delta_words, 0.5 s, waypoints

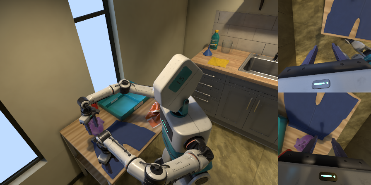R -395 932 785, 1 100 0, -40 0 -92, 63. L -213 919 499, 1 100 0, 39 0 92, 63. Base. Camera 1132, -4 62 79, 100 7 0

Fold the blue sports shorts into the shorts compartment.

R left 36 down 56 away 24 cw 16 close 17 L left 32 down 69 away 23 cw 16 close 17 B500500500
